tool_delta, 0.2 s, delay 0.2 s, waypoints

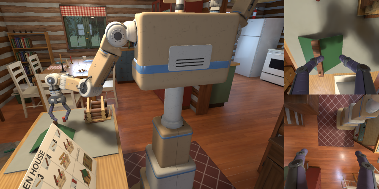R 467 91 1130, 0 100 0, -97 0 -24, 126, tips 0 -74 146, 0 74 147. L -490 500 800, 3 99 -13, 98 0 21, 41, tips 0 29 146, 0 -28 147. Base. Camera 635, 0 40 92, 100 1 0

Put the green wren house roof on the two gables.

R500500500i500500500 L471464505500490500499t500500500i500499500 B500500500
